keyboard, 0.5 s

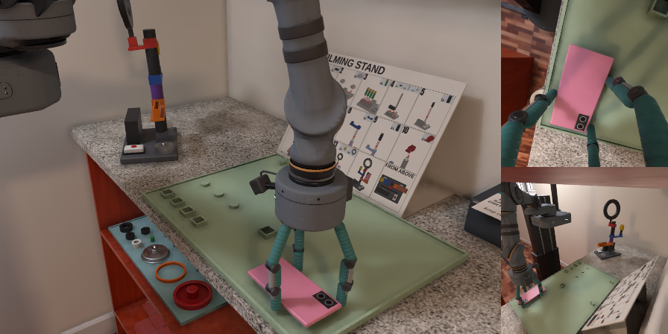R 82 481 567, 0 100 0, -9 0 100, 100. Camera 1386, 0 43 90, 100 1 0

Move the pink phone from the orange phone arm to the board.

> f3 x8
